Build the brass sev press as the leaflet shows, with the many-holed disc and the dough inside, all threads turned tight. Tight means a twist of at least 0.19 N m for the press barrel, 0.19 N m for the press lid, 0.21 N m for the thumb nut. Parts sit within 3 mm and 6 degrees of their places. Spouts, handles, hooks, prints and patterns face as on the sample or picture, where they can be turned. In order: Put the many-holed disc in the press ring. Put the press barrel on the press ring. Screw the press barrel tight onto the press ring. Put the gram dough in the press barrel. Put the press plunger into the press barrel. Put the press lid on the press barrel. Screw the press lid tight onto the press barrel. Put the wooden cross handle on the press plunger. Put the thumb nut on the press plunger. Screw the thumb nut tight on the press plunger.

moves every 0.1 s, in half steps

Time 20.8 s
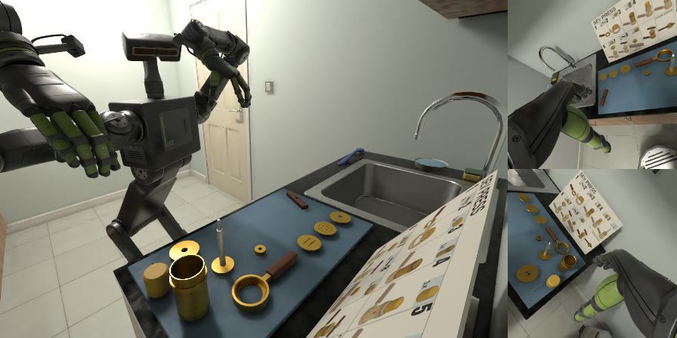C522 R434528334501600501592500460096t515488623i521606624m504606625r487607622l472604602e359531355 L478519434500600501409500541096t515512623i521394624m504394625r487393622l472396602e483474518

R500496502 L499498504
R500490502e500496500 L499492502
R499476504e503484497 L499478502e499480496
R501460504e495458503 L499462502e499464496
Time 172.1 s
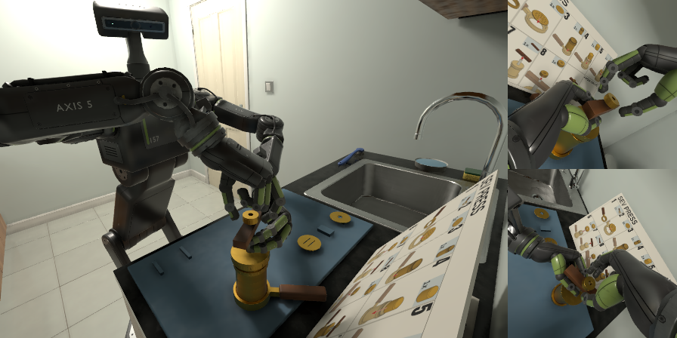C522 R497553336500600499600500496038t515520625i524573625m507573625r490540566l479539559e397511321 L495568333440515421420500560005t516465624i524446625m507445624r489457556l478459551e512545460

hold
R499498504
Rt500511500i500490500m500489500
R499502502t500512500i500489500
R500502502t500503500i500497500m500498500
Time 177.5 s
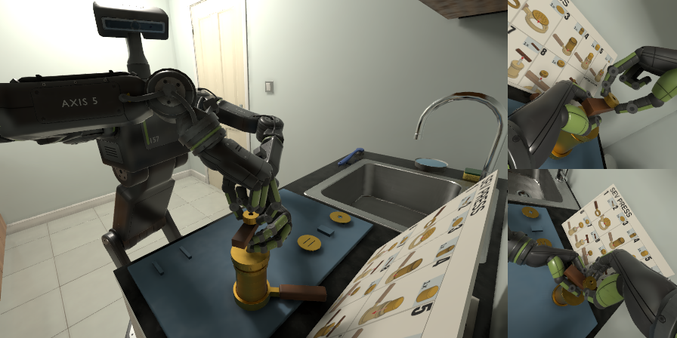C522 R497554336500600500599500483020t515529624i523564625m506565625r490541561l479540555e398509321 L495568334440514421420500560005t516465624i525445625m507445625r489457556l478459551e512545460

R499498504499580502500t501514497m500493498l500500498
R499498504500590500500t501514496r500501497l500501498
R499498502500594500500t502516495i499494498m500492497l500501498e563474522 Lt499482493
R499498502500594500500t502518495i499493498m500491497
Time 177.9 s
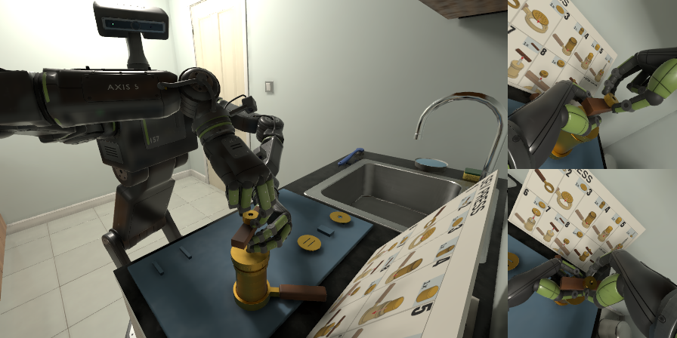C522 R497554336500600500563500423020t514529624i523564625m506565625r491541557l479541552e407505324 L494568334440514421420500560005t516465624i525446625m507445625r489457556l478459551e512545460

R499498504499594502500t502519494i499492497m500490496r499501499l500501499
R499498504499592502500l500501499e581484540
R499496504500586500500t503519494r499501499
R499496502500556500500r500501499
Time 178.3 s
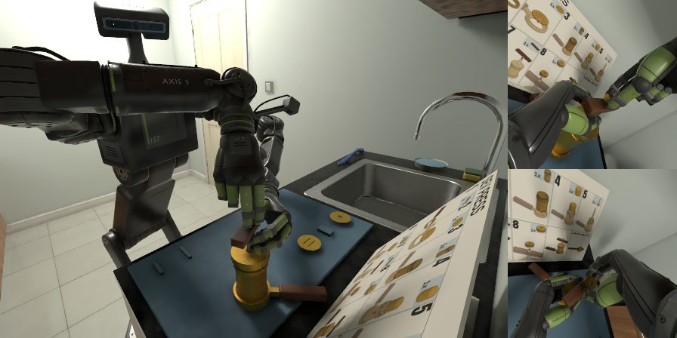C522 R497554336500600500505500400020t514529624i524564624m506565625r490542556l478542551e422501332 L494568334440514421420500560005t516465624i525446625m507445625r489457556l478459551e512545460

hold
R497496503
hold
hold
hold
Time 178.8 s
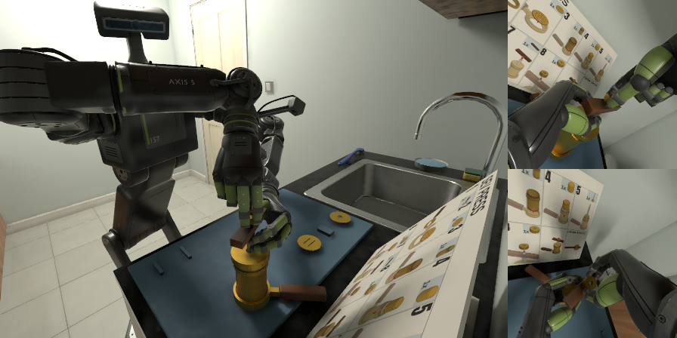C522 R497554336500600500501500400020t515529624i524564624m506565625r490543556l478542551e424501333 L494568334440514421420500560005t516465624i525446625m507445625r489457556l478459551e512545460

hold
R499494502
hold
hold
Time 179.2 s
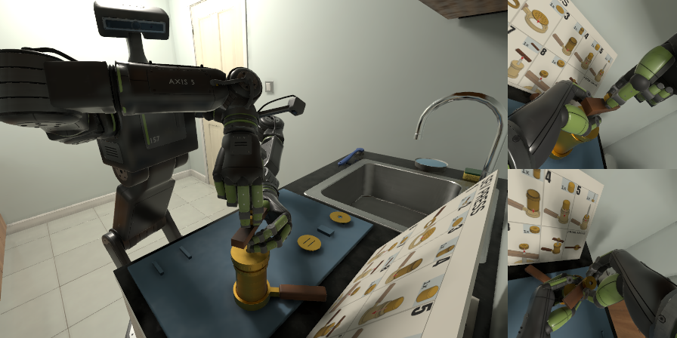C522 R497554336500600500502500400020t515529624i524564625m506565625r490543556l478542551e424501333 L494568334440514421420500560005t516465624i525446625m507445625r489457556l478459551e512545460

Rt502514496i499494499m500493498
R499496502t501505499i500498500m500498499
Rt500499500i500501500m500501500
R499494502500498500500t500497500i500503500m500503500
R499494502500484500500t500495500i500505500m500505500
R497496503500466500500t500493500i500508500m500507500r500500503l500498504
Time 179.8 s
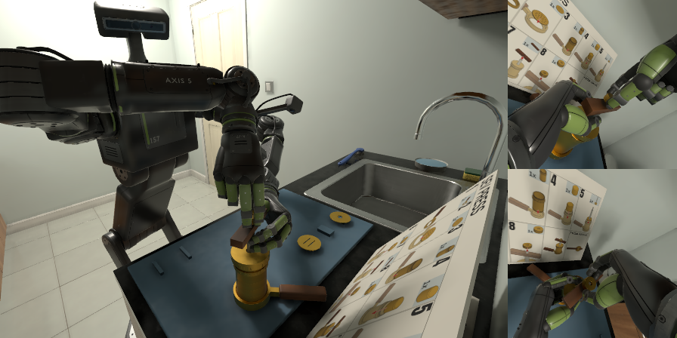C522 R497554336500600500506500400026t515526624i524567625m506568625r490543556l478542551e423501332 L494568334440514421420500560005t516465624i525446625m507445625r489457556l478459551e512545460

R497498503500442500500i500505500m500505500r500499504l500499503
R499498502500420500500t500497500r500498507l501498506e437504470
R499496502501410498500r500499504l500500503
R499496502501408498500r500501504l500500503
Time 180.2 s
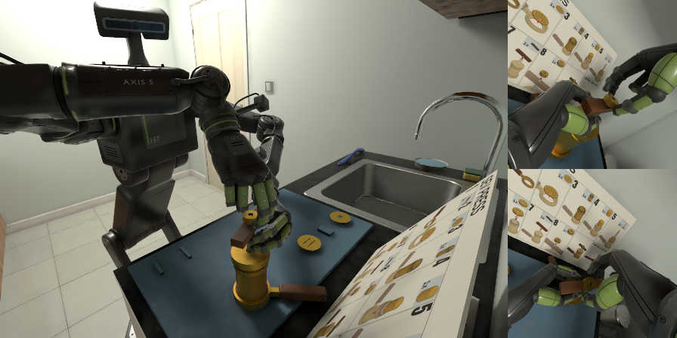C522 R497553336500600500563500422037t514521624i524572625m506573625r490541562l478540556e411502326 L494568334440514421420501560005t516465624i525446625m507445625r489457556l478459551e512545460

R499498502500408500500r500500502l500500502
R499498502500408500500r500500502
R499496502501408498500e458526485
R499496502501414498500r500499501l501500501
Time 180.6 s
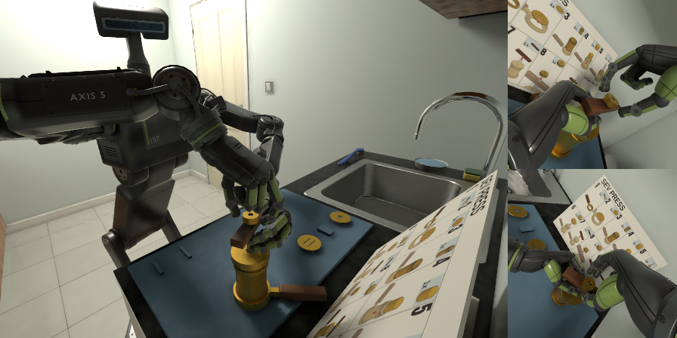C522 R497553336500600500598500479037t514521624i524572625m506573625r490541564l478540558e399508321 L494568334440515421420500560005t516465624i525446625m507445625r489457556l478459551e512545460

R499496502500444498500r500499501
hold
Rr500500501l500499501
hold
R499498504500500500500
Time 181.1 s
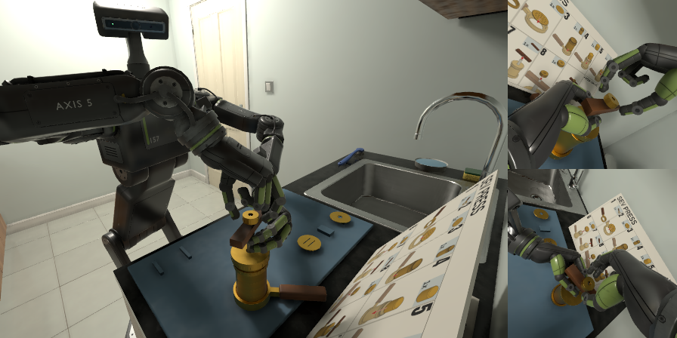C522 R497553336500600500600500495037t514521624i524572625m506573625r490540566l479539560e397510321 L494568334440515421420500560005t516465624i525446625m507445625r489457556l478459551e512545460

hold
hold
R499500504t501511500i500491501m500489500
R497502505i500490500
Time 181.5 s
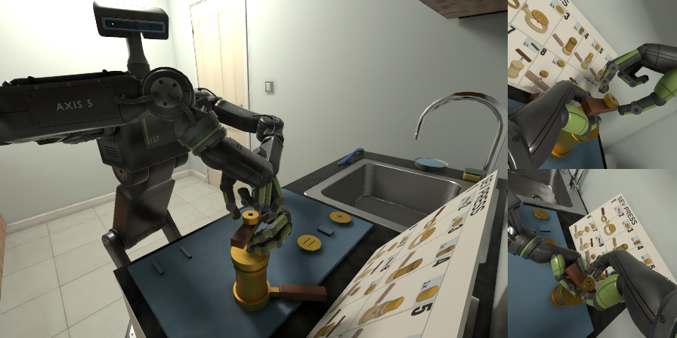C522 R497553336500600500600500496028t515525624i524568626m506568626r490540566l479539560e397510321 L494568334440515421420500560005t516465624i525446625m507445625r489457556l478459551e512545460

Rt500502500i500498500m500498500
Rt500505499i499500499m500499499r500500499l500500499
Rt501513496i499497498m500496497r500500497l501500497
Rt502523493i499490497m500489496
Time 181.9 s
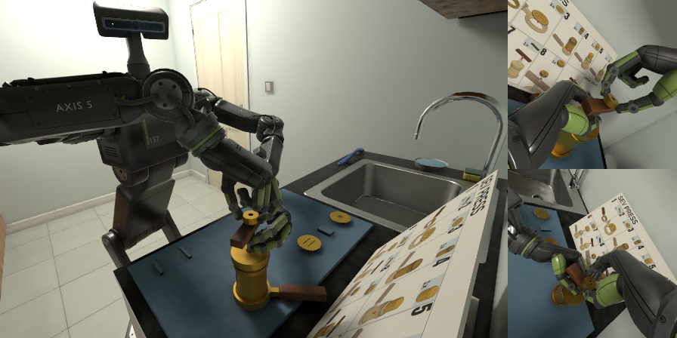C522 R497554336500600500600500496021t515529624i523565624m506566625r490540564l479539558e397511321 L494568334440515421420500560005t516465624i525446625m507445625r489457556l478459551e512545460

Rr500500497
R501498504500502500500t501516495i499493498m500492497r500500497l501501497
R501498504500516500500t501513496i499495499m500494498
R501498504500534500500t501514496r500500497 Li498506497
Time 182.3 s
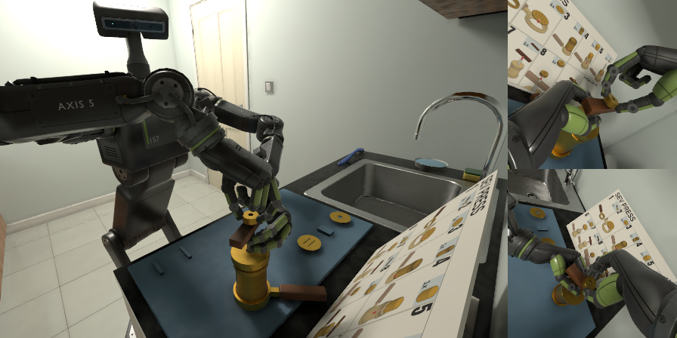C522 R497554336500600500600500491020t515530624i524564624m506565625r490540561l479540555e397510321 L494568334440515421420500560005t516465624i525446625m507445625r489457556l478459551e512545460

R499498504500560500500t502516495i499494499m499492497r500500497l500500498e520478508
R499498504500580502500t502515496i499495499m499493498l500500498
R501498504498590500500t503516495i499494498m499492497r500501497l500500498
R500498502498592500500t502514496i499495499m500493498l500501498e563474522
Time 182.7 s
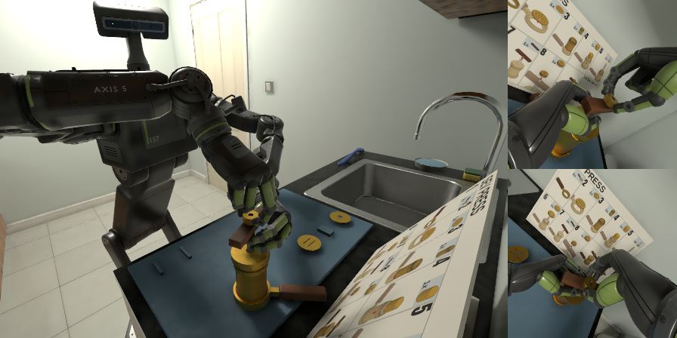C522 R497554336500600500576500435020t514530624i524564624m506565625r491541558l479540552e403506323 L494568334440515421420500560005t516465624i524446624m507445625r489457556l478459551e512545460

R499498502500594500500t503516495i499494498
R499498502500594502500t503519494i499493498m500492497r499501499
R499498502499594502500i499492498m500491497l500501499e581486540
R499498504499586502500t503520494i499491498m500490497r499501499
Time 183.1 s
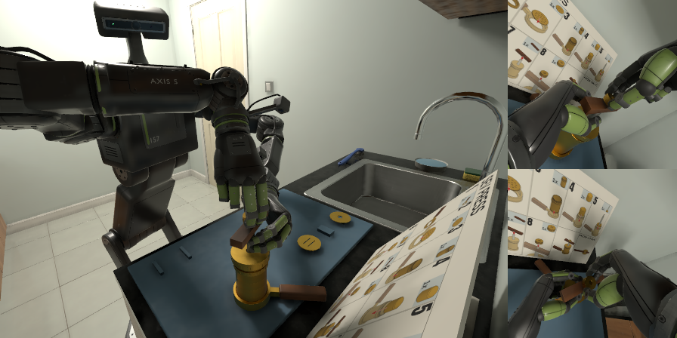C522 R497554336500600500518500402020t515530624i524564625m506565625r490542557l478541551e419501330 L494568333440515421420500560005t516465624i524446624m507445625r489457556l478459551e512545460

R497498505498554500500t502518494i498492498m500491497r500501499
R497498503500520500500t502514496i499494499m500494498r500502499
hold
Rr500501500
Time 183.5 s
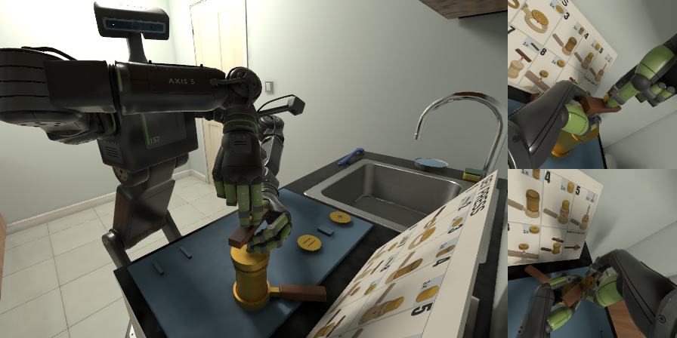C522 R497554336500600500501500400020t516530624i524565625m506565625r490543556l478542551e424501333 L494568334440515421420501560005t515465624i524446624m507445625r489457556l478459551e512544459

Rt501510497i499495498m500495498
R499496502t500504499i499498499m500498499
Rt500499500i500501500m500501500
R499494502t500497500i500504500m500504500
R499494504500498500500t500496500i500506500m500505500
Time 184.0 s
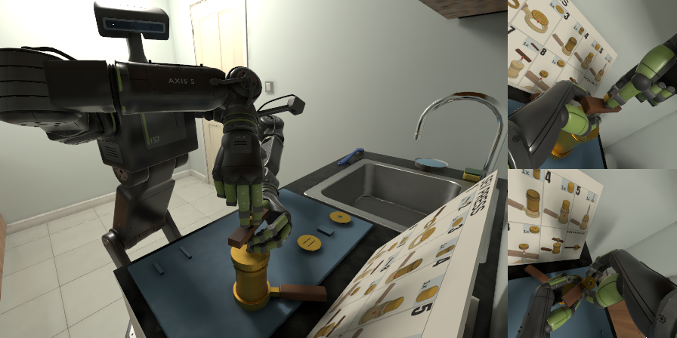C522 R497554336500600500502500400024t515527624i524566625m506566625r490543556l478542551e424501333 L494568334440515421420500560005t515465624i524446624m507445625r489457556l478459551e512544459

R499494504500484500500t500493500i500508500m500507500r500500503l500499503
R499496502500466500500i500505500r500498506
R498496500500440498500t500496500m500503500r500497507l501498506e453502474
R499498502501420498500r500499504l500499503
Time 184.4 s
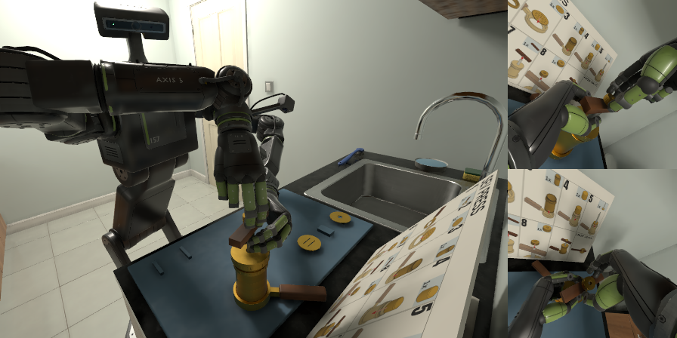C522 R497553336499600500519500402036t515521624i524573625m506573625r490542560l478541553e419501330 L494568334440515421420500560005t515465624i524446624m507445625r489457556l478459551e512544459

R499498502502410500500r500500502
R499500502500408500500r500500502l500500502e432520471
R499498502500408498500r500499503
R499498502501408498500r500499503
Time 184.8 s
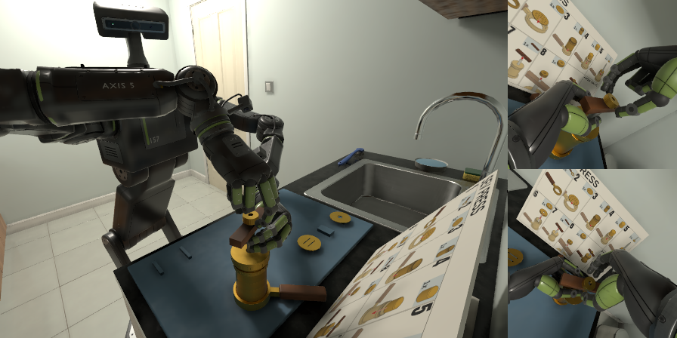C522 R497553336499600500581501441037t515521624i524573625m506573625r490541564l478540557e404505323 L494568334440515421420500560005t515465624i524446624m507445625r489457556l478459551e512545460

R499498502501408498500l500500502
R499498502500416498500
R500496502500444498500e491512496
hold
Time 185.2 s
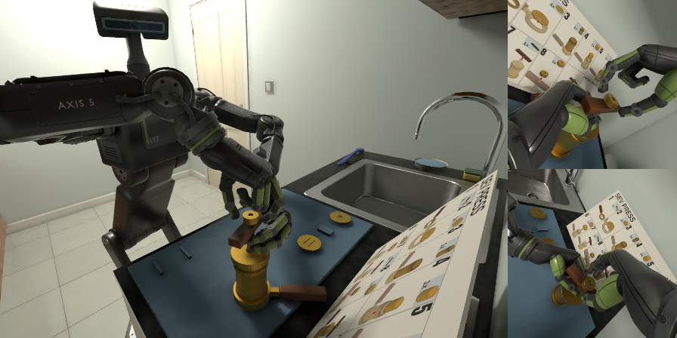C522 R497553336500600500600500494037t515521624i524573625m506573625r490540566l478540559e397510321 L494568333440515421420500560005t515465624i524446624m507445624r489457556l478459551e512545460

hold
hold
hold
hold
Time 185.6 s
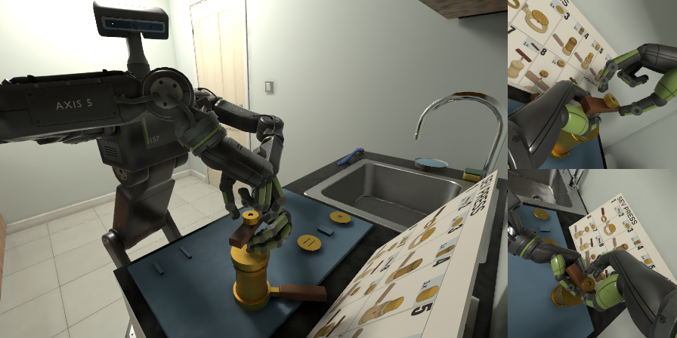C522 R497553336500600500600500496037t515521624i524573625m506573625r490540566l478540559e397510321 L494568334440515421420500560005t515465624i524446624m507445625r489457556l478459551e512545460

R497498505
R497500505
hold
hold
